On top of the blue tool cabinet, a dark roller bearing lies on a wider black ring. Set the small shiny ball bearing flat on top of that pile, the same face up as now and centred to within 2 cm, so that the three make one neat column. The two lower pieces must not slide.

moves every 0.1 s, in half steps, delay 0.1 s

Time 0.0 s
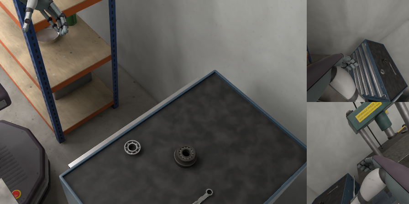C555 R374717336596522515517493402114t515476637i521609641m504609641r487610636l472611618e271647397 L428713460527543414422457454114t515524637i521391641m504391641r487390636l472389618e337655429

hold
Lm500502500
Li498500500m500520499r500512501l500503502
Li496500500m500553482r501549491l498528508
Li495500500m502566459r502571464l501567494
Li496500500m503550444r504561438l505576460
Lr503530450l507547439
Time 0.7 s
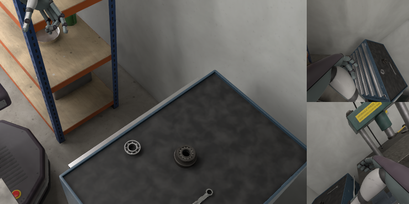C555 R374717336596522515517493402114t515476637i521609641m504609641r487610636l472611618e271647397 L428713460527543414422457454088t515525637i517391641m505453612r489453614l471440622e337655429

Lr501506471l504513453
Lm500501494r500499490l502498482
Lt500499500i500501500r500499495l501499494
L511504491500502498500t500489502i500512500
L527510473502504496500t500487502i500512500l500499497
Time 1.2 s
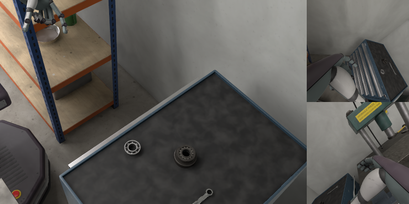C555 R374717336596522515517493402114t515476637i521609641m504609641r487610636l472611618e271647397 L428713460527543414422457454081t515525637i515391641m507465580r491467571l478469564e337655429

L549518453503510494500t500485502i500512500
L568526435505514491500i500512500e517486524
R500498502 L582530423507518489500i500505500e530478537
L594534414507522485500i500505500e543474550
L599536407508526483500t500498498i500502500e557470564
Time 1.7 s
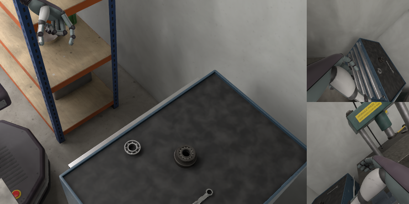C555 R374717336596522515517493402114t515476637i521609641m504609641r487610636l472611618e271646397 L439717449522545413417462460054t515507641i515409641m507465580r491468571l478468562e339653433

L603538405510528481500t500494501i500514499m500500498r500500498l500500499e574468575
L602538403510532479500t500497500i500502500m500499500r500500499l500500501e589470583
L604536401510532477500t500488500i500511499m500500498r500500498l500500499e602474590
L604536401510534477500t500501499i500494500m500500501r500500501l500500501e614484595
L604536401512534477500i500495500e623492602
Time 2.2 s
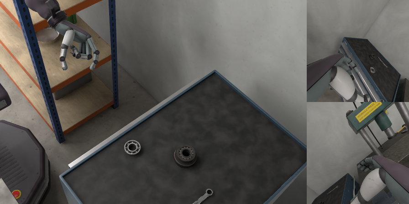C555 R375717336596522515517493402114t515476637i521609641m504609641r487610636l472611618e271647397 L458724430509548413406476477041t515499640i515420640m507465579r491468569l478468562e354647447

L602538401512532477500e634506609
L602540403510532477500e641520616
L600544403510530479500
L601548405510528479500
L599550407508524481500
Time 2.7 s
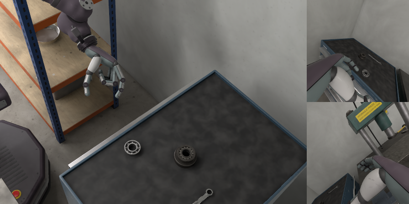C555 R375717336596522515517493402114t515476637i521609641m504609641r487610636l472611618e271647397 L478733411496554416401490498050t515504640i515412640m507465580r491468570l478468563e380648469

L595554410506522483500
L588556416505516485500
L579558425
L562554439
L545544453
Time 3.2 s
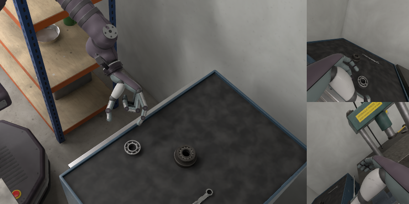C555 R375717336596522515517493402114t515476637i521609641m504609641r487610636l472611618e271647397 L495744395490558419401499511050t515504640i515412640m507465580r491468570l478468563e409664486

L531532469502500498500
L518520482
L509508491
L504504496
hold
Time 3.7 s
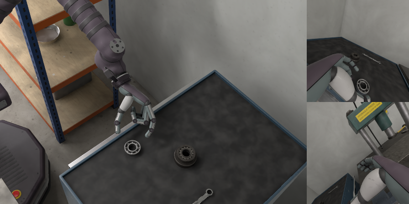C555 R375717336596522515517493402114t515476637i521609641m504609641r487610636l472611618e271647397 L500750390491558419401500511050t515504640i515412640m507465580r491468570l478468563e419671484

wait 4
L496496500
L494494501
hold
hold
hold
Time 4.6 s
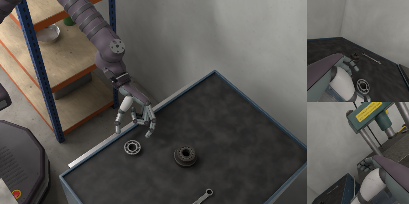C555 R375717336596522515517493402114t515476637i521609641m504609641r487610636l472611618e271647397 L500750389491558419401500511050t515504640i515412640m507465580r491468570l478468563e419671484

Lt500499500i500501500
L498500498
L498502496
L495504492502500500500t500497500i500504500l500500499
L495506490t500493501i500508500m500500497r500500497l500500497
L495506488504500500500t500496500i500504500m500500499r500500499l500500499
L495508490t500501500i500499500m500500501r500500501l500500501
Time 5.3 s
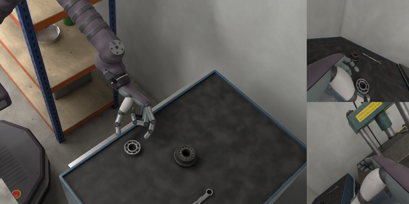C555 R375717336596522515517493402114t515476637i521609641m504609641r487610636l472611618e271647397 L500751388491559420401500511045t515500640i515417640m507465579r491468570l478468562e419671484

L495506490504500500500t500502499i500497500m500500502r500500502
L495506490i500499500
L495506490504500500500t500498500i500504500
L495508490t500494500i500509499m500500497r500500497l500500498
L495508490504500498500t500497501i500503500m500500499r500500499l500500499
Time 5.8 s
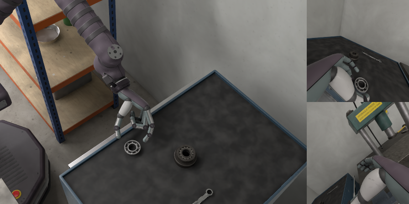C555 R375717336596522515517493402114t515476637i521609641m504609641r487610636l472611618e271647397 L500753387491561421401500511044t515500639i515417640m507465580r491468570l478468563e420671482

L495508490t500501500i500498500m500500501r500500501l500500501
L495508492t500501500m500500502r500500502l500500501
L495508492
L497510494
L498510496
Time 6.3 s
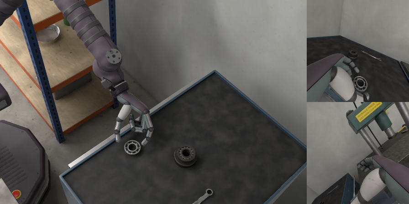C555 R375717336596522515517493402114t515476637i521609641m504609641r487610636l472611618e271647397 L499755385491562422401500511040t516497640i515419640m507465580r491468570l478468563e421672481

L498512498
L498512498
L496510500
L496510500
L498508500
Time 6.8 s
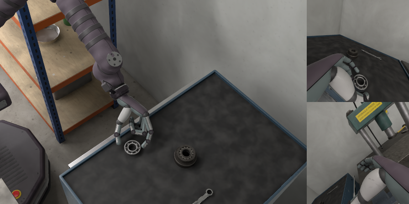C555 R375717336596522515517493402114t515476637i521609641m504609641r487610636l472611618e271647397 L499757384491562422401500511040t516497640i515419640m507465580r491468570l478468562e423674482

L498508500
L498506500
L498506500
L496506500
L496506500
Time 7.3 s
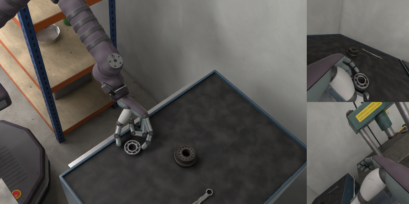C555 R375717336596522515517493402114t515476637i521609641m504609641r487610636l472611618e271647397 L499759384491562422401500511040t516497640i515419640m507465580r491468570l478468562e424676483

L496508500
L498508502
L498496500
hold
Ll500501501
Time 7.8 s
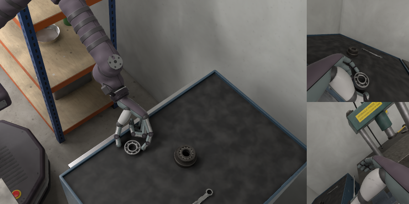C555 R375717336596522515517493402114t515476637i521609641m504609641r487610636l472611618e271647397 L499760384491562422401501512040t516497640i515419640m507465580r491468570l478468562e425676483

hold
hold
hold
L498498502t500494500i500507500
Lt500489500i500512500l500499500
Li500512500
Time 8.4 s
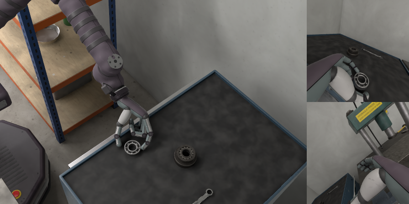C555 R375717336596522515517493402114t515476637i521609641m504609641r487610636l472611618e271647397 L499760384491562422401500511036t516494640i515422640m507465580r491468570l478469563e424676483

Li500497500
Lt499504500i500503499
Lt500497499i501511497m500500497r500500497l500500498
Lt500489498i501521495m500500496r500500496l500500497
Lt501484498i502519495m500500496
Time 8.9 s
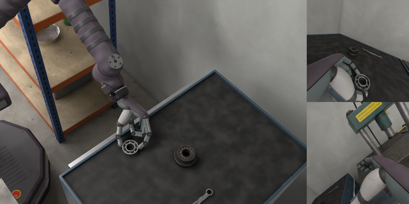C555 R375717336596522515517493402114t515476637i521609641m504609641r487610636l472611618e271647397 L499760384491562422401500511028t515491640i515430639m507465578r491467569l478468562e424676483

L496494500t501480497i502519495m500500496r500500496l500500497
L496486500m500500496l500499497
L496474500m500500496r500499497l500499497
L498458500m500500496r500499497l500499497
L500446500
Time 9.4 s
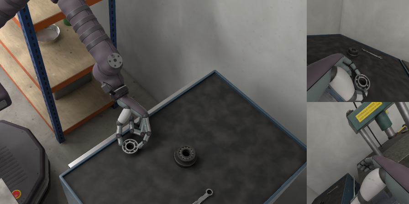C555 R375717336596522515517493402114t515476637i521609641m504609641r487610636l472611618e271647397 L499758384491562422401500511027t515489639i516431640m507465572r491467563l478467557e424675482

L504438500m500500496r500499497l500499497
L506438499
L504454500m500499497r500499497l500499497
hold
Lm500498499r500499498l499499499
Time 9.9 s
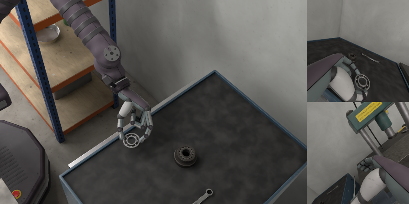C555 R375717336596522515517493402114t515476637i521609641m504609641r487610636l472611618e271647397 L500748384491562422401500511027t515489639i516431640m507464567r491465559l478466553e418668477

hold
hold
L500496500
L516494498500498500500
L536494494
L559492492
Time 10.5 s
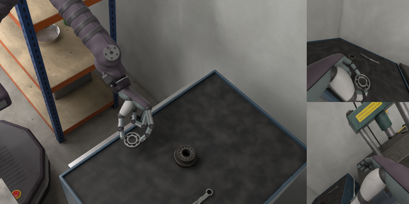C555 R375717336596522515517493402114t515476637i521609641m504609641r487610636l472611618e271647397 L501748384492562422401500511028t515489639i516431640m507463566r491465558l477465552e418668476

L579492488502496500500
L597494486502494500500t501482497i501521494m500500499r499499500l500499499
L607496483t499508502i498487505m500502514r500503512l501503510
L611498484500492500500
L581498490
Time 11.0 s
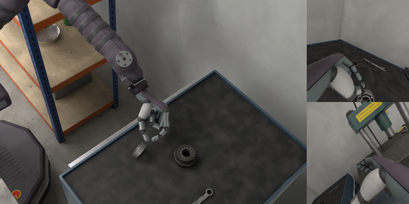C555 R375717336596522515517493402114t515476637i521609641m504609641r487610636l472611618e271647397 L517747381493562422400500509001t516472637i516449636m507464568r491465560l477465554e424673467

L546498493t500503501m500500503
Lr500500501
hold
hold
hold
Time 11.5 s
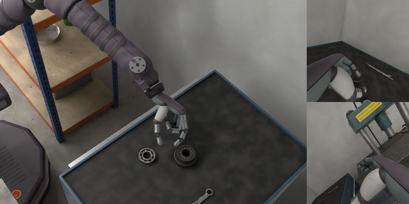C555 R375717336596522515517493402114t515476637i521609641m504609641r487610636l472611618e271647398 L527747380495562422400500506017t515482640i515434640m507465580r491468570l478468562e429678462

L478498498500502500500t500508500i500491500
L457498496t500520500i500480500
L437498496500504500500t500521500i500480500
L427502496500506498500i500487500
L429514495
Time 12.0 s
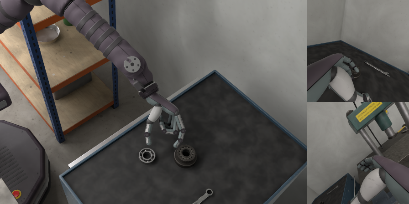C555 R375717336596522515517493402114t515476637i521609641m504609641r487610636l472611618e271647398 L521747379494562422400500507046t515501640i515415640m507465580r491468570l478468562e427675463

L437524494500506500500
L453528495
L470528497500504500500
L484522500
L490516501
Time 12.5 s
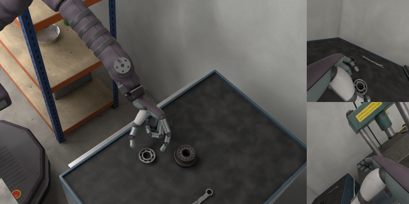C555 R375717336596522515517493402114t515476637i521609641m504609641r487610636l472611618e271647397 L512752378492562422401500510050t515504640i515413641m507465580r491468570l478468562e425674469

L494508501
L496504500
hold
hold
hold
L496498500i500501500
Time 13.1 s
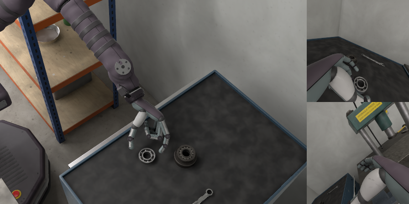C555 R375717336596522515517493402114t515476637i521609641m504609641r487610636l472611618e271647397 L511754378492562422401500511050t515504640i515413641m507465580r491468570l478468562e426675470

L496502498t500495501i500506500m500500499r500500499
L497504494t500497500i500503500m500500501r500501500
L497508494t500494500i500505500m500500499r500500499
L499508492t500499499i500501500m500500501r500500501
L497510494502500500500t500499500i500505500m500500499r500499500
L498512496t500493500i500511499m500500497r500499497l500500497
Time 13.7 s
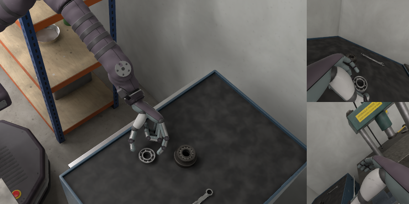C555 R375717336596522515517493402114t515476637i521609641m504609641r487610636l472611618e271647398 L511755377491562422401500511042t515499640i515418641m507465580r491468570l478468562e427676470

L498512496t500499500i500503500m499500500r500501500l500501500
L498512498t500499500i500497500m500500501r500501501l500500501
L498510498l500500502
L498510500t500501500i500496500
L498510500
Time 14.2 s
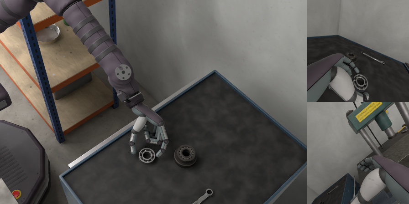C555 R375717336596522515517493402114t515476637i521609641m504609641r487610636l472611618e271647398 L511758377492563423401500511040t515497640i515420640m507465580r491468570l478468563e428677469

L498510500
L498508500
L496508500
L496506500
L496508500
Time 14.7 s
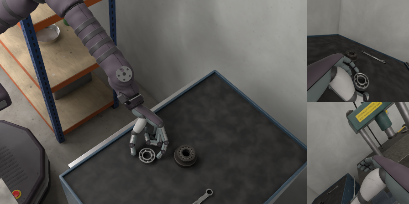C555 R375717336596522515517493402114t515476637i521609641m504609641r487610636l472611618e271647398 L511760377491563423401500511040t515497640i515419640m507465580r491468570l478468563e429679470

L498508500
L498508500
L498498500
hold
hold
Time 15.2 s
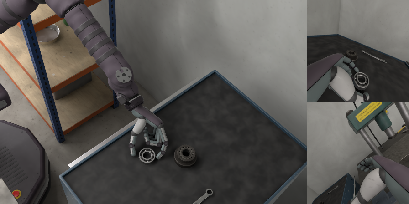C555 R375717336596522515517493402114t515476637i521609641m504609641r487610636l472611618e271647397 L511761377492563423401500511041t516497640i515419640m507465580r491468570l478468562e429679470

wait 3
Lt500490500i500509500
Lt500487500i500512500
Lt500489500i500512500
Lt500498500i500498500
Lt500501500i501506499m500500499r500499499l500500499
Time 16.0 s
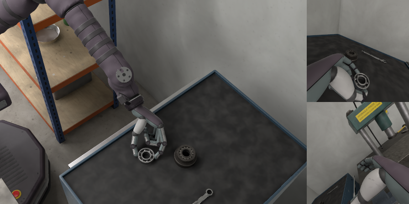C555 R375717336596522515517493402114t515476637i521609641m504609641r487610636l472611618e271647397 L511761377492563423401500511028t515489640i515427641m507465580r491468570l478468562e429679470

Lt500493499i501513496m500500496r500499497l500500497
Lt501486498i502521494r500500496
Lt501484498i502517495m500500496r500500496l500499497
L498494500t501480497i502519495m500500496r500499496l500499497
L498484500t501480497m500500496r500499496l500499497
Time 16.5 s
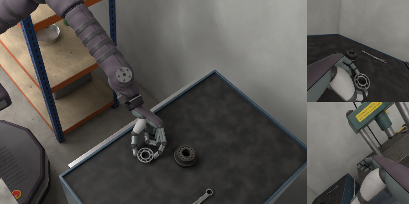C555 R375717336596522515517493402114t515476637i521609641m504609641r487610636l472611618e271647398 L511761377491563423401500511027t515490640i515430640m507465576r491468566l478468559e429679470

L498470500m500500496r500499497l500499497
L498454500i501520495m500500496r500499497l500499497
L500442500m500500496r500499497l500499497
L504438500
L506442499m500499497r500499497l500499498
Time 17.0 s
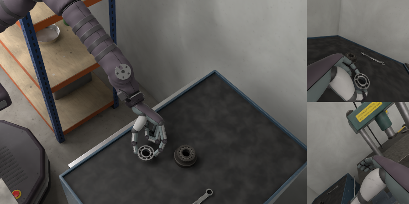C555 R375717336596522515517493402114t515476637i521609641m504609641r487610636l472611618e271647398 L511756377491563423401500511027t515489640i515430640m507465569r491466561l478466554e427676468

L504460500
L502476502
Lm500498499r500499499l499499499
hold
hold
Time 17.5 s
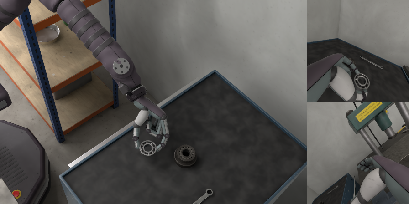C555 R375717336596522515517493402114t515476637i521609641m504609641r487610636l472611618e271647398 L512749377491563423401500511027t515489640i515430641m507463566r491465558l477465552e424672466

L514494501
L532492501
L556492500
L573492502498498500500
L587494501498496500500
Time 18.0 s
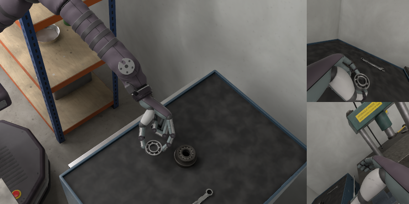C555 R375717336596522515517493402114t515476637i521609641m504609641r487610636l472611618e271647398 L518748377491563423401500511028t515489640i515430641m507462565r491464557l477464552e426674464

L595498504
L591502503500496500500
L583504501
L566506501500496498500
L552506501
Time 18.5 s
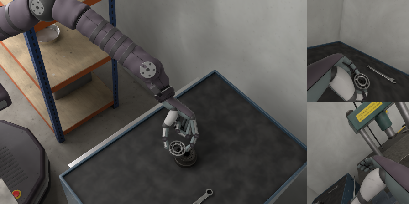C555 R375717336596522515517493402114t515476637i521609641m504609641r487610636l472611618e271647398 L536748377492562422400499509028t515489640i515430641m507462565r491464557l477464552e434684457

L532504503
hold
hold
hold
L498498500
hold
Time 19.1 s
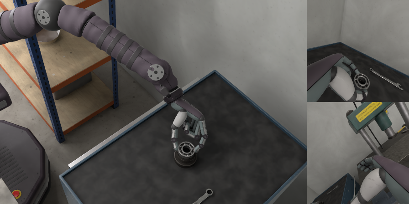C555 R375717336596522515517493402114t515476637i521609641m504609641r487610636l472611618e271647398 L542750377494562422400500508028t515489640i515430641m507462565r491464557l477464552e437690453

hold
L498498500
L498502500
L496504500
L496506500
L496504500
L496504500
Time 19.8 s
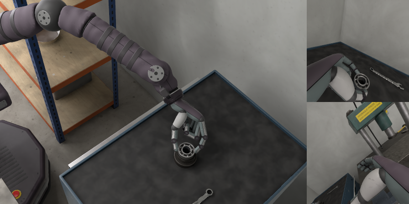C555 R375717336596522515517493402114t515476637i521609641m504609641r487610636l472611618e271647398 L542751377494562422400500508028t515489640i515430641m507462565r491464557l477464552e437691453

hold
L498502500
hold
L498500500
hold
L496502500
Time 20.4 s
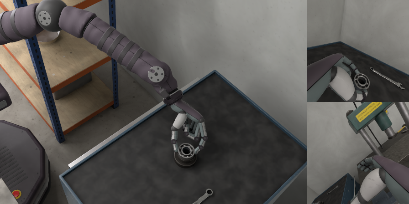C555 R375717336596522515517493402114t515476637i521609641m504609641r487610636l472611618e271647398 L542752377494562422400500508028t515489640i515430641m507462565r491464557l477464552e438691453

hold
L498496500
hold
L498496500
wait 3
Lt501486498i501515496
Lt500495500i500505499
Lt500501500i500499500
Lt500503500i500497500
Lt500505500i500495500
Lt500508500i500490500m500502506r500502505l501502504
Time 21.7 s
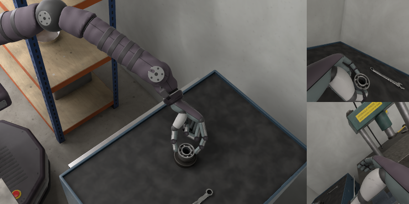C555 R375717336596522515517493402114t515476637i521609641m504609641r487610636l472611618e271647398 L542752377494562422400500508031t515491640i515428641m507462565r491464557l477464552e438691453

Lt500505500i500493500m500503509r500504508l501504507
Lt500501500m500502510r500503510l501503508
L496496502t500504500i500495500m500500507r500501507l500501506
L497486506t500515500i500484500m500500505r500500505l500500504
L497472514m500500504
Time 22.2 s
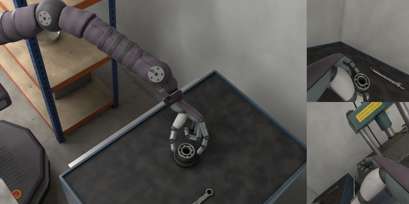C555 R375717336596522515517493402114t515476637i521609641m504609641r487610636l472611618e271647398 L542752377494562422400500508041t515497640i514419641m507465576r491468567l478468560e438691453

L495456527
L490442539
L480434556498498500500
L471428571496500500500
L462428580492500501500
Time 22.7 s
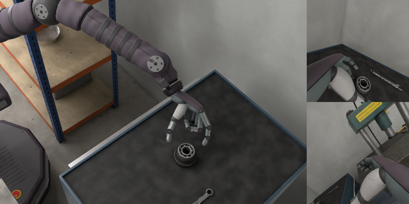C555 R375717336596522515517493402114t515476637i521609641m504609641r487610636l472611618e271647398 L541744382494562422400500508063t515512640i514404641m507465580r491468570l478468562e435686457

L461432585492500501500
L462440576492500501500
L467448566494502501500
L476464543
L484478524
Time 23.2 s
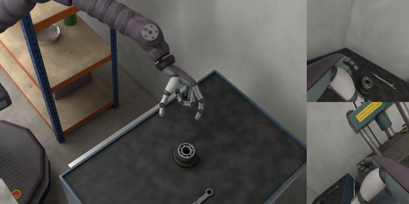C555 R375717336596522515517493402114t515476637i521609641m504609641r487610636l472611618e271647397 L534732397494558419400500507063t515512640i514404641m507465580r491468570l478468562e427676469

hold
hold
hold
hold
hold
